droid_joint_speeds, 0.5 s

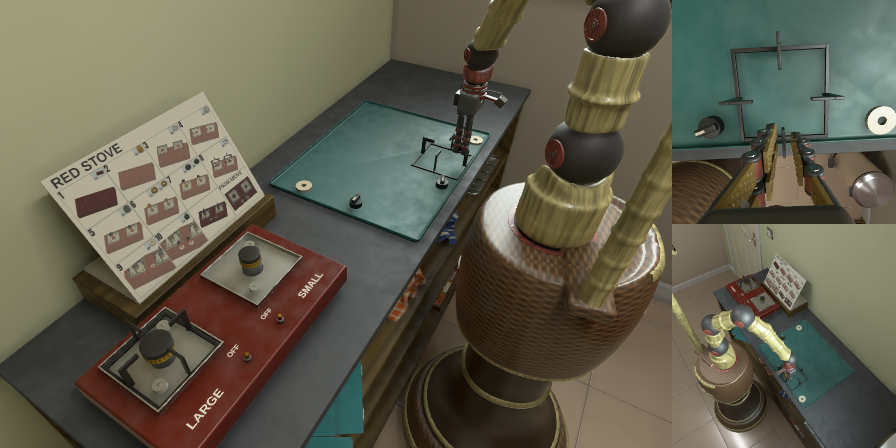R joints 61 5 41 104 0 30 -47, 250 -396 79, 0 0 -100, -25 -97 0, 18. Torso joints 257. Base. Camera 245 816 816, 24 -70 -67, -95 -31 -2

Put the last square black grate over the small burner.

[0.01, 0.00, 0.00, 0.00, 0.02, -0.01, -0.03, 1.00, 0.000, 0.000, 0.000, 0.000]
